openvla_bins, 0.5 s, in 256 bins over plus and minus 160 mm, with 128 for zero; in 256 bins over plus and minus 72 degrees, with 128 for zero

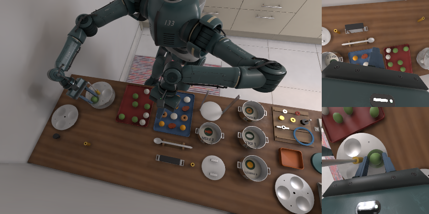R -399 -51 849, 52 50 70, -38 86 -34, 40. L -6 36 621, -22 72 66, -84 -48 25, 0. Base. Camera 833, -6 -37 -93

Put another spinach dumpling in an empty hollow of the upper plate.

133 130 77 128 129 132 96 128 128 128 128 128 128 0 128 128 128
